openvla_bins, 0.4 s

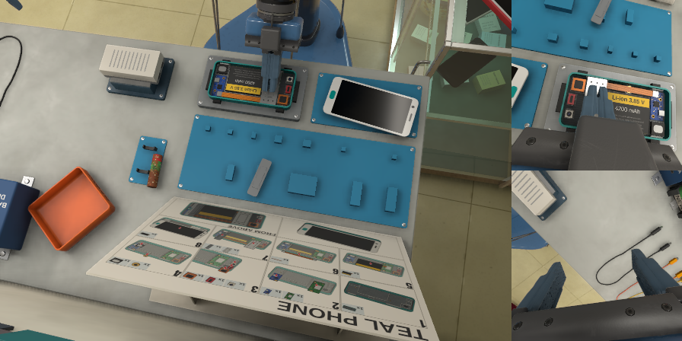R -443 -247 705, 10 35 93, -63 75 -21, 94. L 27 -166 810, -6 83 56, -98 -16 13, 3. Base. Camera 1620, -9 -26 -96

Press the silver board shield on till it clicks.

128 128 128 128 128 128 255 128 129 131 128 128 128 17 128 128 128
